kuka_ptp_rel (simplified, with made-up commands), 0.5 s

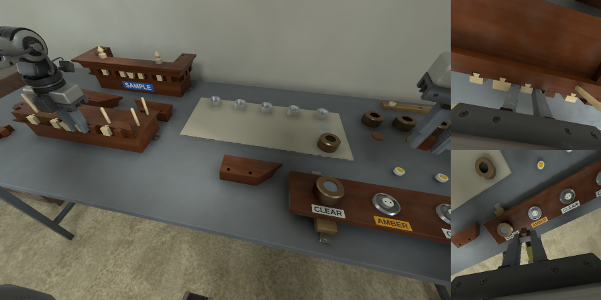R joints 119 57 -102 110 -72 96 67, 401 -250 1017, 0 0 -100, -26 -97 0, 19. L joints 109 73 -116 79 -83 83 5, 439 497 890, 0 -1 -100, 0 -100 1, 24. Torso joints 353. Base. Head 12 46. Camera 119 17 1227, 68 14 -72, 21 -98 0

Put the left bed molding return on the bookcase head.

R: GRIP(0.2)
L: PTP_REL {A1 2.24, A2 0.12, A3 1.46, A4 -0.03, A5 -0.17, A6 3.66, A7 0.04}
